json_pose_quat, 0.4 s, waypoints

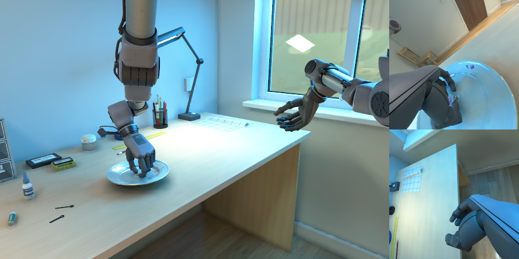R 479 -196 179, 31 86 -40, 44 -50 -75, 27, tips 15 26 124, 22 68 126, 5 68 125, -13 68 122, -33 69 110. L 412 306 20, 0 0 -100, 76 65 0, 11, tips 15 -28 108, 22 -64 110, 5 -43 74, -11 -40 65, -27 -38 59. Base. Camera -456 217 430, 95 -11 -29, -12 -99 -2
{"right": {"position": [0.479, -0.196, 0.179], "rotation": [0.486, -0.828, -0.113, -0.257], "gripper": 0.027, "thumb": [0.015, 0.026, 0.124], "index": [0.022, 0.068, 0.126], "middle": [0.005, 0.068, 0.125], "ring": [-0.013, 0.068, 0.122], "little": [-0.033, 0.069, 0.110]}, "left": {"position": [0.412, 0.306, 0.020], "rotation": [0.002, 0.421, 0.907, 0.001], "gripper": 0.011, "thumb": [0.015, -0.028, 0.108], "index": [0.022, -0.064, 0.110], "middle": [0.005, -0.043, 0.074], "ring": [-0.011, -0.040, 0.065], "little": [-0.027, -0.038, 0.059]}, "base": [0.000, 0.000, 0.000]}

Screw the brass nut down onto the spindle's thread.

{"right": {"position": [0.479, -0.196, 0.178], "thumb": [0.015, 0.027, 0.124], "index": [0.023, 0.068, 0.126], "ring": [-0.013, 0.069, 0.122], "little": [-0.032, 0.069, 0.110]}, "left": {"position": [0.412, 0.308, 0.024], "rotation": [0.001, 0.067, 0.998, 0.000], "gripper": 0.015, "thumb": [0.015, -0.025, 0.108], "index": [0.022, -0.067, 0.110], "middle": [0.005, -0.044, 0.074], "ring": [-0.011, -0.040, 0.066], "little": [-0.027, -0.038, 0.060]}}
